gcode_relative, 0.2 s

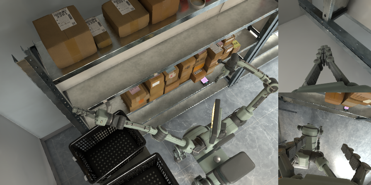R 356 -216 1255, 0 0 -100, 0 -100 0, 116. L 480 783 1653, 55 70 46, 79 -26 -55, 0. Camera -77 695 2669, 41 -21 -89, -51 -86 -4

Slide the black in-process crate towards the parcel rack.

T2 G91 G1 X7.0 Y0.2 Z-5.6 A-8.9 B-12.4 C-10.9 S0.4
